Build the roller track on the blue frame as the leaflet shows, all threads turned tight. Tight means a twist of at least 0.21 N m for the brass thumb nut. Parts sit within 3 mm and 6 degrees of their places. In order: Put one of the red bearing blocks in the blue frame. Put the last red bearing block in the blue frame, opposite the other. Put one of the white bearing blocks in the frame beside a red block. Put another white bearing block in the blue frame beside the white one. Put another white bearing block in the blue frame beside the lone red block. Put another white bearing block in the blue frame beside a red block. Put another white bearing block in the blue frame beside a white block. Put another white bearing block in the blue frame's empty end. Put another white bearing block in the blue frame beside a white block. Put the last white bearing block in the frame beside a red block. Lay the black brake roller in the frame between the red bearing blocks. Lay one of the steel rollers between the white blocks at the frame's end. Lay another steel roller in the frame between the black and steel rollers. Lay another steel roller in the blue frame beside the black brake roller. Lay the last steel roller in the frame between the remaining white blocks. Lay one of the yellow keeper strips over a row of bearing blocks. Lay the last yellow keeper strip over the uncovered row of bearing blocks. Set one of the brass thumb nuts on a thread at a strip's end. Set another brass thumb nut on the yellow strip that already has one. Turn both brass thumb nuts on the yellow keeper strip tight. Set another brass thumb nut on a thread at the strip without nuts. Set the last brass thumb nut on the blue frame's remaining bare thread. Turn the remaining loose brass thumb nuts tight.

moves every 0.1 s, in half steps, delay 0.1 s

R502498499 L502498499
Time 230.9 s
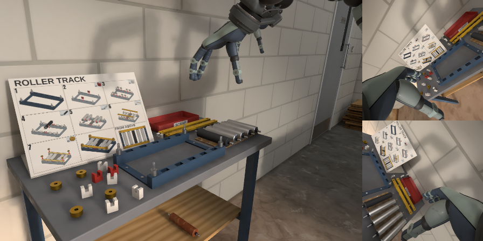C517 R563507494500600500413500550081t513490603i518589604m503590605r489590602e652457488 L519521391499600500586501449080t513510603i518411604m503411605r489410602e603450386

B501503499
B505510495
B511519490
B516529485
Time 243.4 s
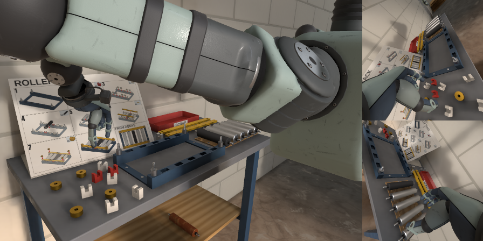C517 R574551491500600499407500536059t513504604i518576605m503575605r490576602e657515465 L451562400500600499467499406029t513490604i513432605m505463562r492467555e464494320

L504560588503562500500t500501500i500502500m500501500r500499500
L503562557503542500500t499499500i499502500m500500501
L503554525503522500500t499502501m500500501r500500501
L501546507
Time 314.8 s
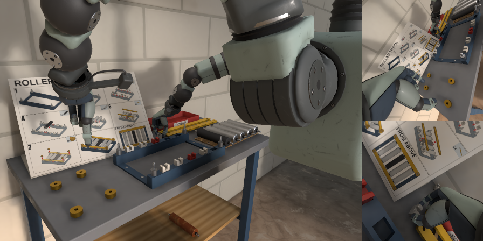C517 R480590487500600500419500558012t513522604i513556605m505537561r492534554e562508466 L452550372500600501533501406028t513489604i512433605m505463562r492466555e501451328

R503486500m500500497
R503470500r500500498
R503446500r500500498
R503428500m500500497r500500498
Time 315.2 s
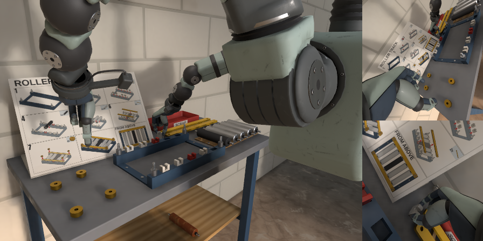C517 R480586488500600500419500558011t513522604i513555605m505537557r492534551e563505466 L452550372500600501533501406028t513489604i512433605m505463562r492466555e501451328

R503428500
R504440499r500501498
R507446499500494500500m500500498
R511446497499482501500
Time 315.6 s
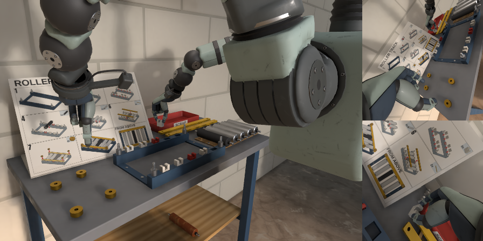C517 R480572487500600500418500558011t513522604i513555605m505537555r492534549e565496465 L452550372500600501533501406028t513489604i512433605m505463562r492466555e501451328

R521456493497460500500e541480521
R531468488499440499500m500501499r500501499e550490529
R539484485500422500500
R544494484499410501500
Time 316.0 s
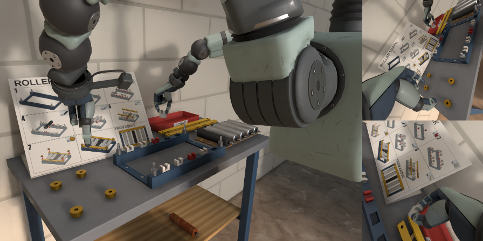C517 R483565486500600500406500535011t513522604i513555605m505537553r492535548e572493469 L452550372500600501533501406028t513489604i512433605m505463562r492466555e501451328

R545500483497406500500
R544500481499406499500
R542506483499412499500
R538516484500422500500
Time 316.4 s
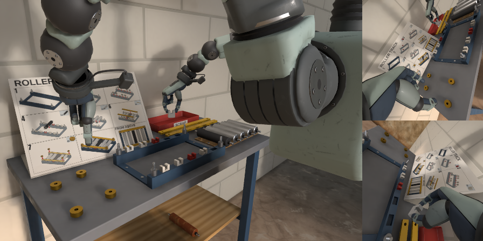C517 R493564482501600500408501462012t513522604i513555605m505538553r492536547e579493473 L452550372500600501533501406028t513489604i512433605m505463562r492466555e500451328

R530534487500442500500
R520548491499464499500
R510550496499484499500
R506546497500494500500
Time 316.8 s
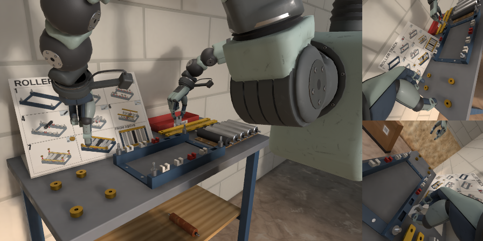C517 R498571480501600500427501432012t513522604i513555605m505538553r492536547e576497472 L452550372500600501533501406028t513489604i512433605m505463562r492466555e500451328

R504538499
R503530500
R501518499
hold
